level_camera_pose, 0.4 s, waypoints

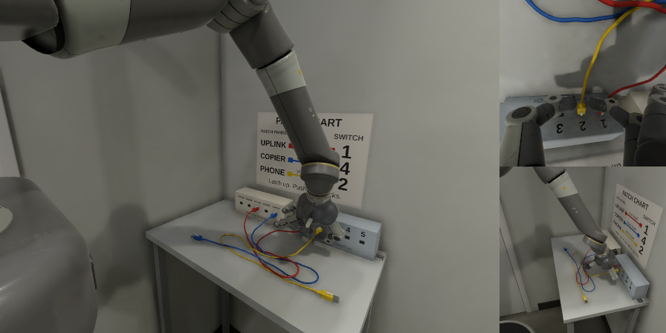R 211 374 652, 15 89 43, -80 -14 58, 18, tips 0 -22 158, 30 121 160, 0 19 160, -30 125 157. Camera 421, 0 23 97, 100 -1 0
R553593413515589543420486558018t500500500i500500500m500500500r500500500

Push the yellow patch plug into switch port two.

R553594413513588545420482557018i500503497
